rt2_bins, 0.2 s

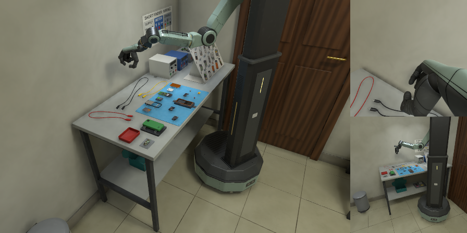R 277 702 1069, 6 25 -97, 84 50 18, 12, tips 22 34 129, 23 79 130, 8 52 90, -13 48 80. Base. Camera -1042 1133 1668, 70 -41 -59, -51 -86 -1

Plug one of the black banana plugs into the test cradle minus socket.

0 120 153 122 111 131 149 229 128 128 128 128 128 128 128 128 128 128 128 128 128 128 128
